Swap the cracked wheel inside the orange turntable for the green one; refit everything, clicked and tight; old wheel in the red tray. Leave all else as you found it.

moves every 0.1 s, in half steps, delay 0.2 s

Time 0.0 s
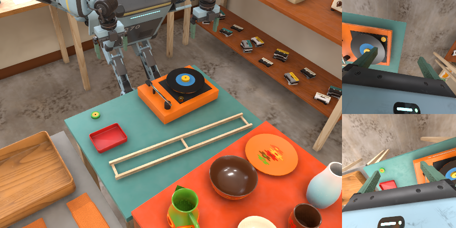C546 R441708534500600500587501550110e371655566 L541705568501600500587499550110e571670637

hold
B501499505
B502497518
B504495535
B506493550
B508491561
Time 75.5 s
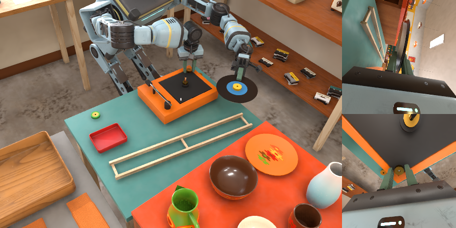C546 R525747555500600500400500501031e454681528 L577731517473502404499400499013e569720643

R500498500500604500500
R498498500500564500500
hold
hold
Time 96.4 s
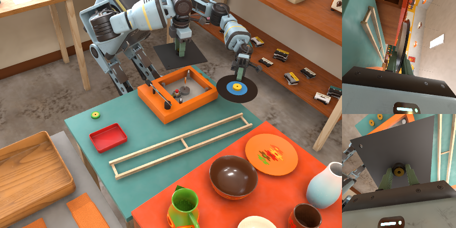C546 R508697527500600500528500404035e436671527 L577731517473502404499400499013e569720643

R411444476500546500500
R413464478500546500500e426484505
R446482486500528500500e450486506
R481492496
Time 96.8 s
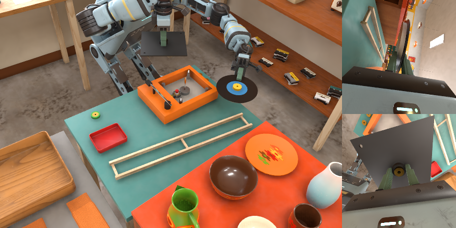C546 R489685523501600500494500400035e422666528 L577731517473502404499400499013e569720643

R500498502500500502500
R502500502
hold
hold
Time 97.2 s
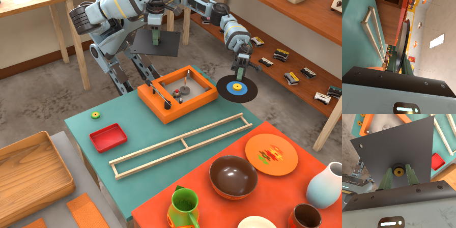C546 R487684522500600500490500400035e420665528 L577731517473502404499400499013e569720643

hold
hold
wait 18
R486516498500510500500
R469534492500518500500
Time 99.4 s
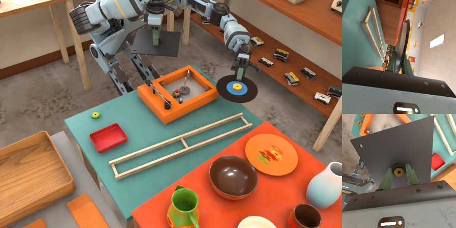C546 R487684522500600500490500400035e420666528 L577731517473502404499400499013e569720643

R452552487500526500500e449546478
R444562486500532500500e443556476
R442566487500534500500e441564479
R442566487500534500500
